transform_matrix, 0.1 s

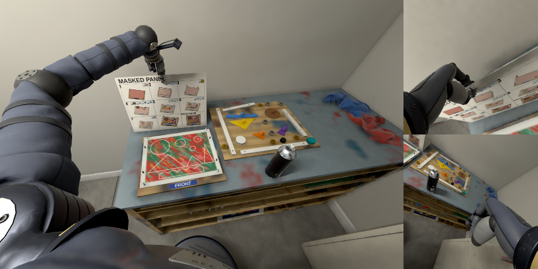R 376 -483 1243, 0 0 -100, 94 34 0, 0, tips 21 44 80, 18 46 124, 6 44 74, -10 40 66, -22 39 60. L 667 436 1149, 0 0 -100, -85 -52 0, 0, tips 14 -36 123, 23 -49 125, 4 -49 124, -11 -43 56, -22 -42 51. Base. Head 21 49. Camera 122 27 1499, 61 24 -75, 36 -93 0
right matrix: -0.341 0.940 0.003 0.376 0.940 0.341 0.000 -0.483 -0.001 0.003 -1.000 1.243; gripper: 0.000; thumb: 0.021 0.044 0.080; index: 0.018 0.046 0.124; middle: 0.006 0.044 0.074; ring: -0.010 0.040 0.066; little: -0.022 0.039 0.060
left matrix: 0.523 -0.852 0.000 0.667 -0.852 -0.523 -0.001 0.436 0.001 0.001 -1.000 1.149; gripper: 0.000; thumb: 0.014 -0.036 0.123; index: 0.023 -0.049 0.125; middle: 0.004 -0.049 0.124; ring: -0.011 -0.043 0.056; little: -0.022 -0.042 0.051
base: 0.000 0.000 0.000
head: 0.367 0.855

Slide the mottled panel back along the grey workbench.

right matrix: -0.340 0.940 0.002 0.376 0.940 0.340 0.000 -0.482 -0.001 0.002 -1.000 1.244; thumb: 0.021 0.044 0.081; index: 0.017 0.048 0.125
left matrix: 0.523 -0.852 -0.025 0.691 -0.852 -0.523 -0.009 0.451 -0.005 0.026 -1.000 1.136; thumb: 0.015 -0.056 0.115; index: 0.022 -0.043 0.123; middle: 0.005 -0.042 0.119; little: -0.021 -0.041 0.051
head: 0.366 0.855
